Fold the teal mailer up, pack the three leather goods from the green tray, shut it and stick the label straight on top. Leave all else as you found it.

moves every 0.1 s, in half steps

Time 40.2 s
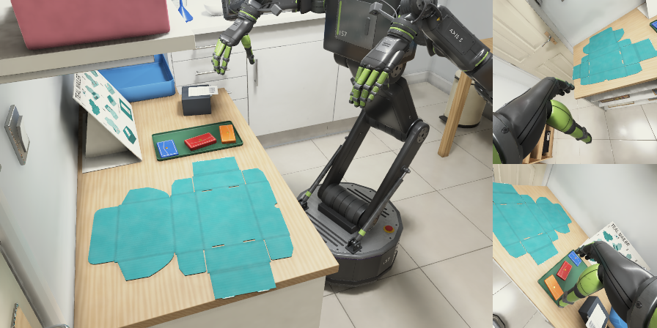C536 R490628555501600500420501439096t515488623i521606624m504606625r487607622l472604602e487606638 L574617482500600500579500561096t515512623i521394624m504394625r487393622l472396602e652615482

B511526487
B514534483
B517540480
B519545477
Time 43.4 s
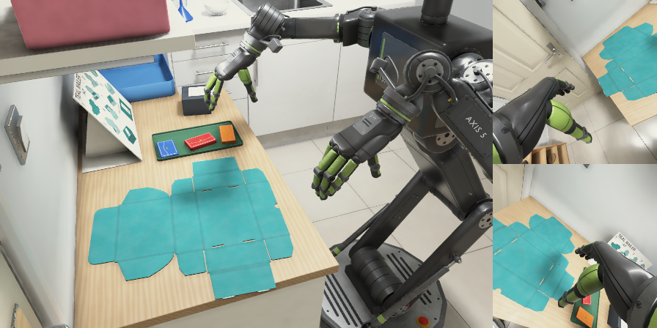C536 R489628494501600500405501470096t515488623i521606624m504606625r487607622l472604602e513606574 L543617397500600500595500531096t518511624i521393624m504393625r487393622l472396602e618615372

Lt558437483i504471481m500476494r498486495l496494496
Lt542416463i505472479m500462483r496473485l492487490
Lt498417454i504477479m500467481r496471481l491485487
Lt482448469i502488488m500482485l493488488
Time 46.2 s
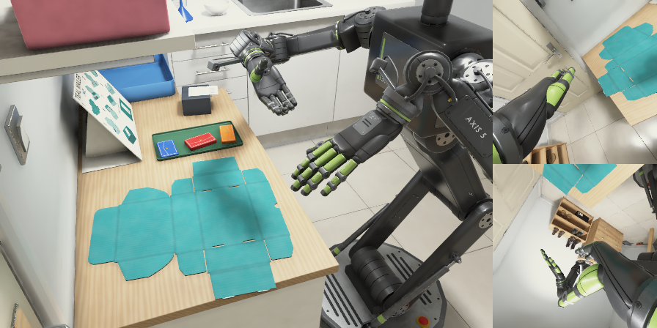C536 R512602466517457411542585467096t515488623i521606624m504606625r487607622l472604602e521627583 L543617397500600500595500531029t555396574i527357597m504347602r482355597l460378587e618615372

R426448518475526368500e517532511 Ll500498497
R404452518468526371500e514534499 Ll500498497
R382464519464528377500e511534489
R370488524464530379500e511534485
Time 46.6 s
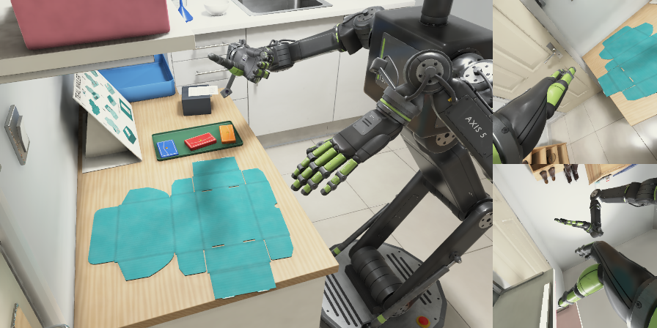C536 R488592470451456425582506443096t515488623i521606624m504606625r487607622l472604602e524634584 L543617397500600500595500531030t556396574i527357597m504347602r482355597l461378587e617615372

R367522529464530379500e511534483
R373556534466528377500
R387590535468526377500
R407616535470524377500
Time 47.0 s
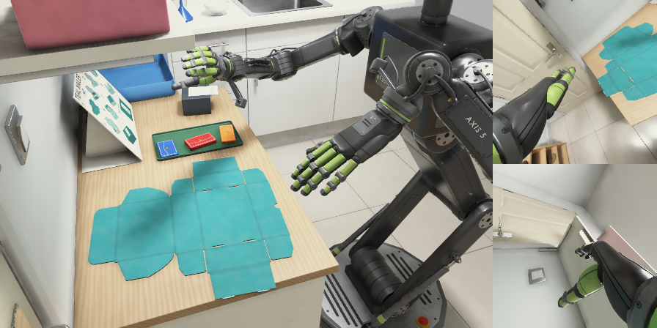C536 R461602476418500443544436437096t515488623i521606624m504606625r487607622l472604602e526640581 L543617397500600500595500531029t556396574i527357597m504347602r482355597l461378587e617615372

R433636529472522377500e513530483
R462642525477522382500e514530481
R482632525488522399500e509524483
R492602529502524424500e503512484
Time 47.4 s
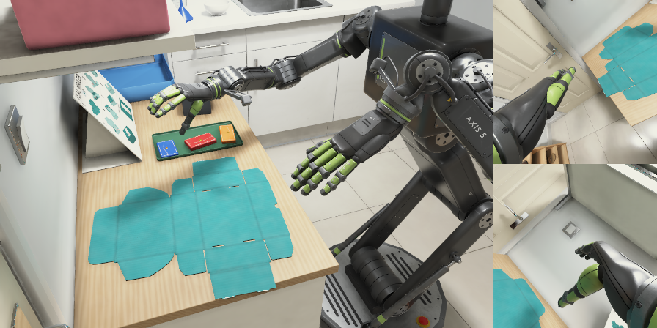C536 R448638483442566451456425451096t515488623i521606624m504606625r487607622l472604602e529646577 L543617397500600500595500531029t556396574i527357597m504347602r482355597l461378587e618615372

R493570538512526445500e495500486
R495552542519524457500e493496485
R498546546521522462500e491496487
R506540547521522464500e491494487
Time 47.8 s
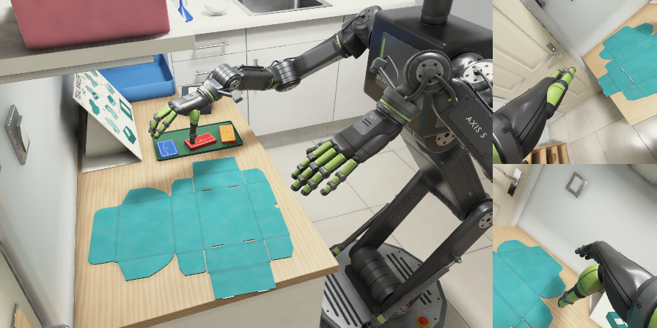C536 R447653492464588469424453454096t515488623i521606624m504606625r487607622l472604602e528646575 L543617397500600500595500531029t556396574i527357597m504347602r482355597l461378587e618615372

R512536545519522465500e493494487
R517530543519520467500e493494487
R521526542517518469500e493496489
R523520540516516471500e493496489
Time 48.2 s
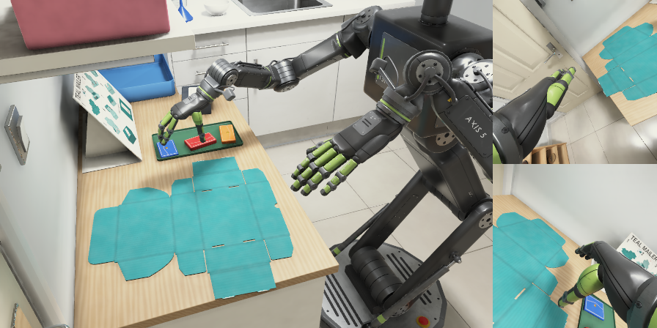C536 R451660501482597485411477461096t515488623i521606624m504606625r487607622l472604602e527645573 L543617397500600500595500531029t556396574i527357597m504347602r482355597l461378587e618615372

R525516536514514473500e493494489
R525512532512514475500e495494492
R524510530512512479500e495494492
R522504528512510481500e495494494
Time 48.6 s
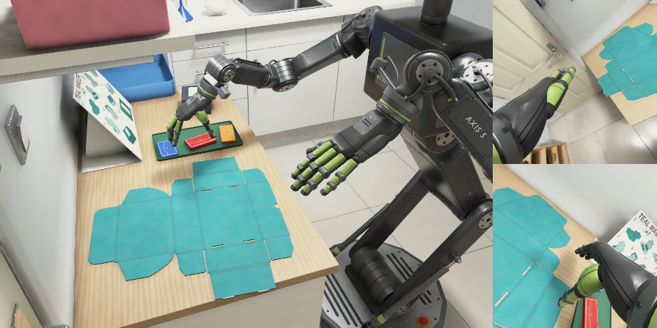C536 R457665509502600497404502471096t515488623i521606624m504606625r487607622l472604602e526644571 L543617397500600500595500531029t556396574i527357597m504347602r482355597l461378587e618615372

R518500526509510483500
R516496523507508487500
R513494519505506490500
R509496515503504492500
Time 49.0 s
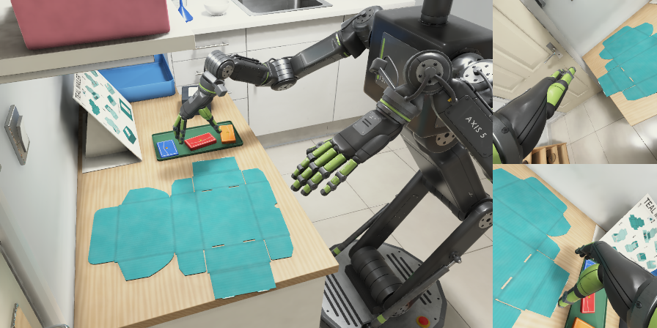C536 R461665514513599502403513478096t515488623i521606624m504606625r487607622l472604602e525643571 L543617397500600500595500531029t556396574i527357597m504347602r482355597l461378587e618615372

R507498511502502496500
R504498506502502498500
R502498502
hold
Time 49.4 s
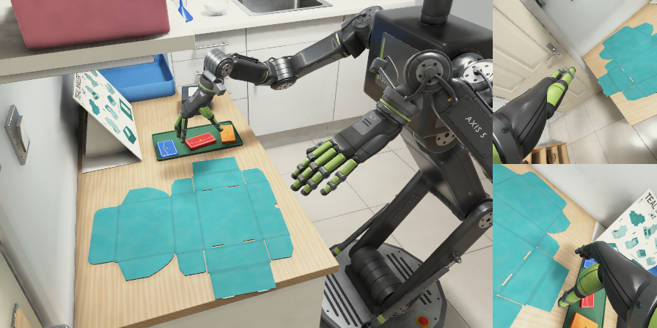C536 R461665515515599503403516480096t515488623i521606624m504606625r487607622l472604602e525642571 L543617397500600500595500531029t556396574i527357597m504347602r482355597l461378587e618615372

hold
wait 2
R504496502
R504496504
hold
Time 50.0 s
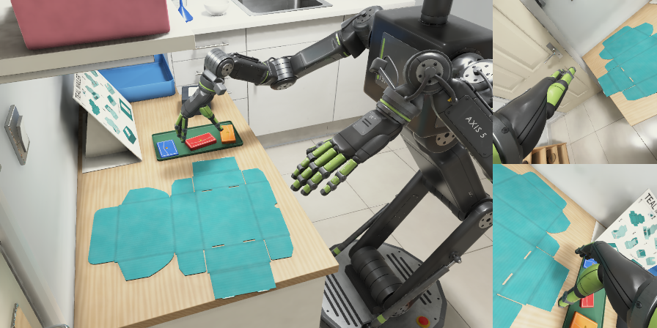C536 R462664515515599503403516480096t515488623i521606624m504606625r487607622l472604602e525642571 L543617397500600500595500531029t556396574i527357597m504347602r482355597l461378587e618615372

hold
hold
R500514502 L488514503500504498500
R498534500 L472536504500510494500
R494552500 L451562506501518492500
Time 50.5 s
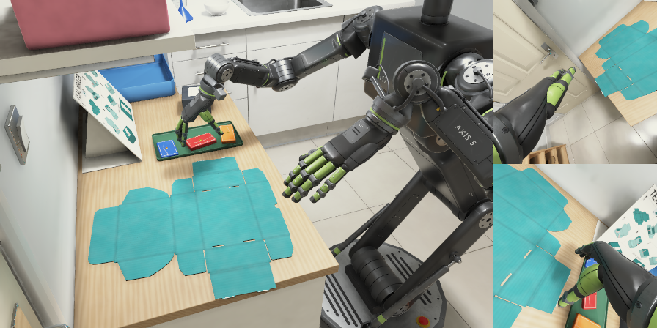C536 R461670515516599503403516480096t515488623i521606624m504606625r487607622l472604602e526644572 L538623397503600501597497525029t556396574i527357597m504347602r482355597l461378587e616617373

R492562499 L433582507499524490500
R492570501 L423596508499526488500
R492566501 L419600508499528486500
R494552502 L419600508499530486500
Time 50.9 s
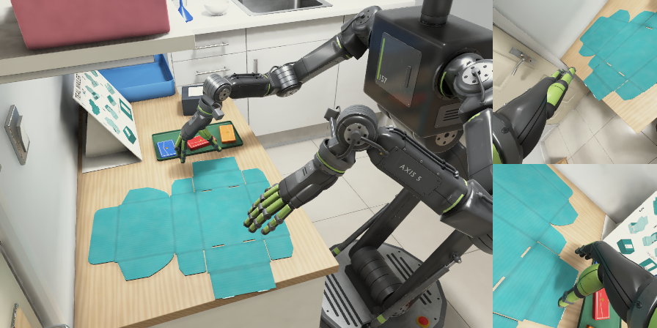C536 R459684515516599503403516480096t515488623i521606624m504606625r487607622l472604602e529648571 L521645398514599499599486505029t556396574i527357597m504347602r482355597l461378587e605627377

R498536500500498502500 L419600510499528488500
R500518500 L421600508501528488500
L423598508501528490500
L431592506499524492500
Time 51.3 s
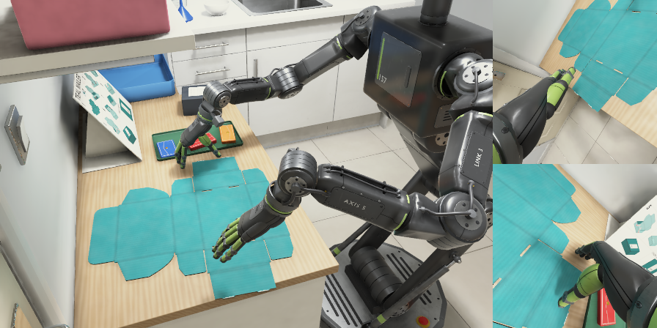C536 R458688515515599504404516479096t515488623i521606624m504606625r487607622l472604602e530650570 L506665399523597497596477486029t556396574i527357597m504347602r482355597l461378587e590634386

L442584503498518494500
L456576498
L470572498
L480560496
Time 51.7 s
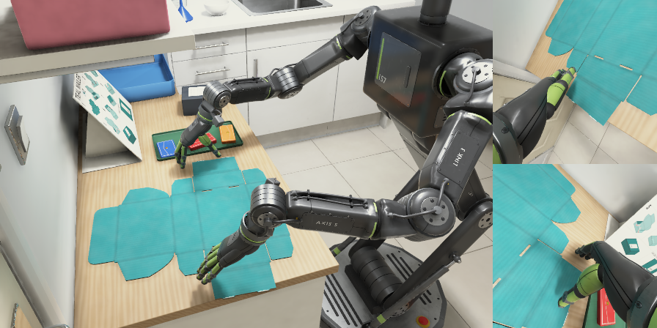C536 R458688515515599503404515479096t515488623i521606624m504606625r487607622l472604602e530650570 L496683399526596495594474479029t556396574i527357597m504347602r482355597l461378587e580638394

L486542497
L494520500
L500504500
hold
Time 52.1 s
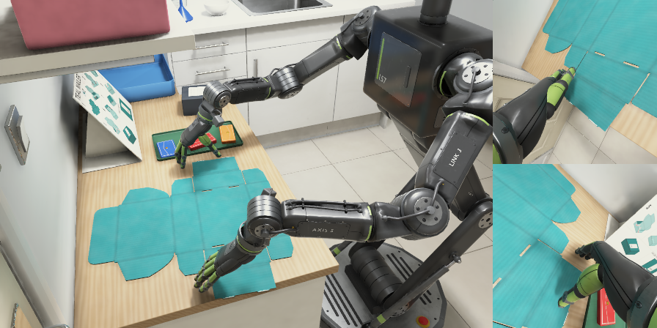C536 R458688515515599504404515479096t515488623i521606624m504606625r487607622l472604602e530650570 L494689398525597494594474479029t556396574i527357597m504347602r482355597l461378587e579639397

L502496500500502500500
hold
hold
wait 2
L502494502
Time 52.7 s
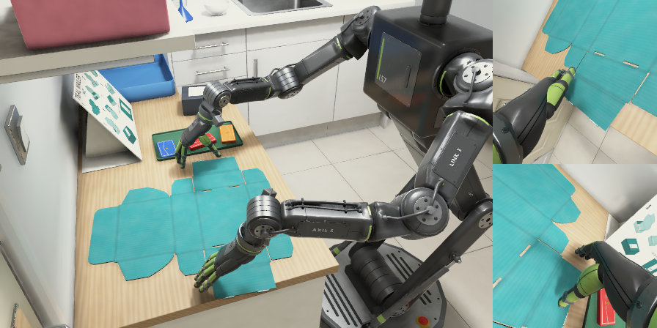C536 R458688515515599503404515479096t515488623i521606624m504606625r487607622l472604602e530650570 L494689398525597494594474478029t556396574i527357597m504347602r482355597l461378587e579639397

L504494502
hold
hold
hold
hold
